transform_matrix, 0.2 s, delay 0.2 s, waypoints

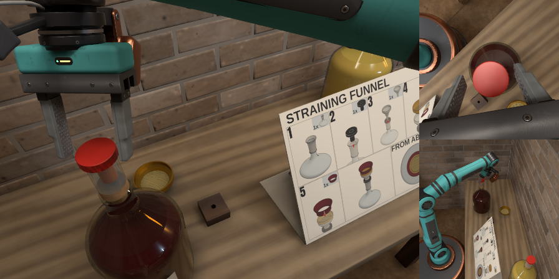R 524 296 377, -29 24 -93, 63 78 0, 69. Camera 236 294 619, 63 -34 -70, -54 -84 -7
matrix: -0.721 0.629 -0.290 0.524 0.583 0.777 0.237 0.296 0.375 0.002 -0.927 0.377; gripper: 0.069

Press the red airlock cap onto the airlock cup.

matrix: -0.720 0.629 -0.293 0.524 0.585 0.777 0.230 0.297 0.372 -0.006 -0.928 0.377; gripper: 0.068
